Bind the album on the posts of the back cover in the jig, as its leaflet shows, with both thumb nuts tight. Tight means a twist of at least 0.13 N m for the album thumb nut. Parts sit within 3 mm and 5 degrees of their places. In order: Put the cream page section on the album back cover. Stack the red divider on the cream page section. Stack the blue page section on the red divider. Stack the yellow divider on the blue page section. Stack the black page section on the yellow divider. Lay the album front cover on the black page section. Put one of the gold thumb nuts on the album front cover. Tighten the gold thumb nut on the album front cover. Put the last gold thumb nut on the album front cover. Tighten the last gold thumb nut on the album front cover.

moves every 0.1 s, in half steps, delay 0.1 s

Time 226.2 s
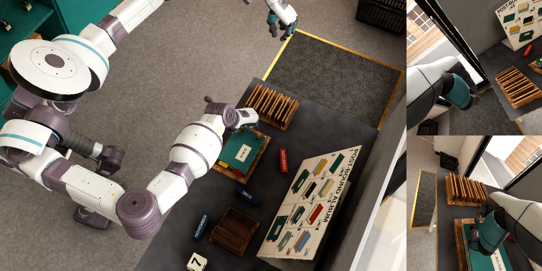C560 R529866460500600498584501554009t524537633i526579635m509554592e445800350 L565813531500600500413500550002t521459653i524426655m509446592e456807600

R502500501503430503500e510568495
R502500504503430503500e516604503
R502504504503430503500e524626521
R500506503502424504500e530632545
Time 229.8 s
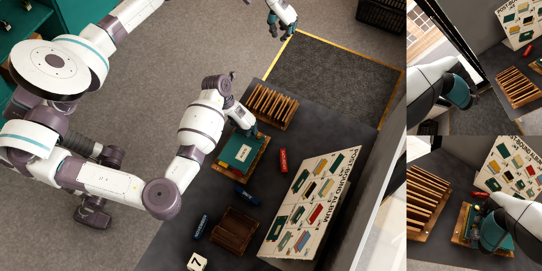C560 R528866459500600502564501423003t524540633i527572636m509554584e460811379 L565812531500600500413500550002t521459653i524426655m509446592e456807600

R496500505496604502500e513406614
R498498506496604502500t501507497i502490495m500501497e511450604
R500498506497600500500e507464599 Le500502500
R500498506499570502500e502474568
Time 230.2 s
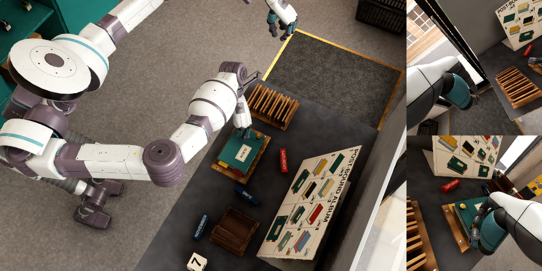C560 R528867459501600501496501400004t524540633i527572636m509556581e462797399 L565813531500600500413500550002t521459653i524426655m509446592e456807600

R500498503499532502500
hold
Rt502508497m500500499
R500498503t502507498i501491496
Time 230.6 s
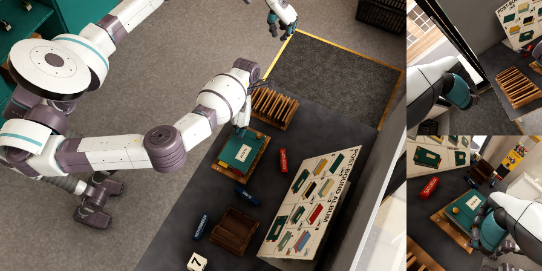C560 R528867460500600500474500404004t523540633i527572636m509556580e462796403 L565813531500600500413500550002t521459653i524426655m509446592e456807600

R500498503499492502500t501503499i501496498
R499500502500482500500t500499500i501500500m500500501
R500500500500472500500i501500500e500506479
R500500500500462500500t500498500i500501500
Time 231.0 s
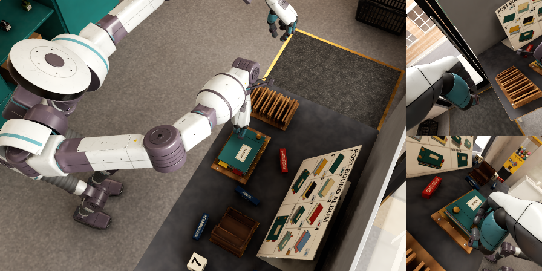C560 R528866460500600500482500402004t524540633i528573637m509556580e462796401 L565813531500600500413500550002t521459653i524426655m509446592e456807600

R501502498500436500500t499498500e495506448
R503500497500408500500t500497500i499503499
R503502497500392500500t500496500i499504499
R503498497501388498500t500498500i499504499
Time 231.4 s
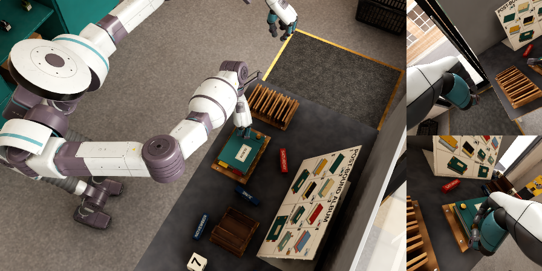C560 R528867459499600499533499406008t523537633i527575636m509556580e460794388 L565813531500600500413500550002t521459653i524426655m509446592e456807600

R503500497503386500500t500501500i499504500m500499505e465488388
R505500497503386500500i500502500m500499508
R505498497503388500500t501502500m500499509e457510387
R504500498504390501500m499500507e457522394 Le499498502
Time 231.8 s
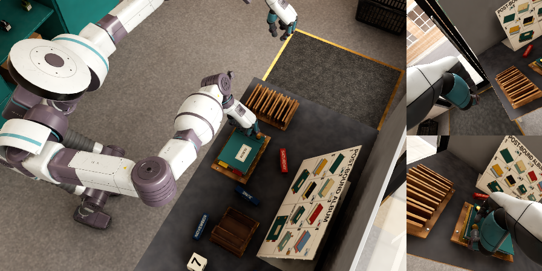C560 R529867459499600498591500459010t523537633i526580636m509554587e453794367 L565812531500600500413500550002t521459653i524426655m509446592e456807600

R503498500506398500500i500499499
R503498500506408500500m500500502e469534426
R503502500504416501500m500500501
R506500500504422501500e484538460
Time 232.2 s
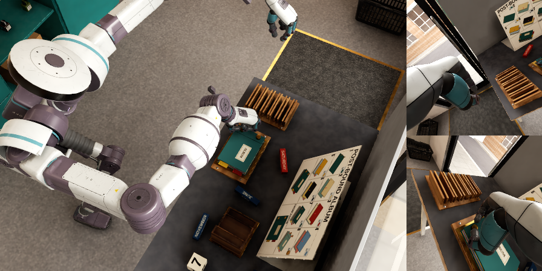C560 R529867460500600498596501528008t524538633i526579635m508554592e447799352 L565813531500600500413500550002t521459653i524426655m509446592e456806600

R504502501504426501500
R504500501504428501500e496546480
R502500501504428501500
R503500503503430503500e513582506
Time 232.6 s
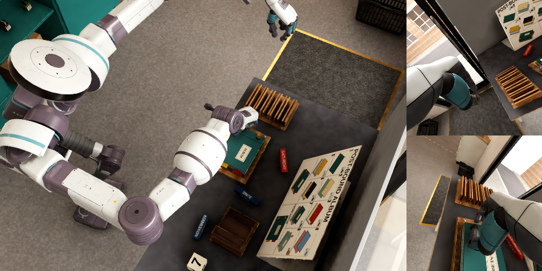C560 R529866460501600499568501573008t524538633i526579635m508554592e446808349 L565813531500600500413500550002t521459653i524426655m509446592e456806600

R502502504503430503500e521612521
R502504504502422504500e529628546
R500504503502414504500e537628577
R499504504502418504500e536594587
